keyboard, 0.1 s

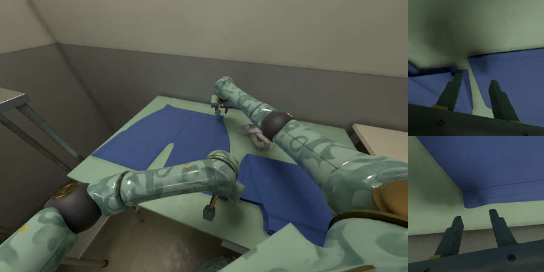R 99 452 656, 6 89 45, -99 1 11, 43. L 75 454 203, 21 94 26, -76 -1 65, 44. Base. Head -25 45. Camera 1308, 0 71 71, 100 0 0

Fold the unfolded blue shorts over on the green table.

R> f5 L> f5
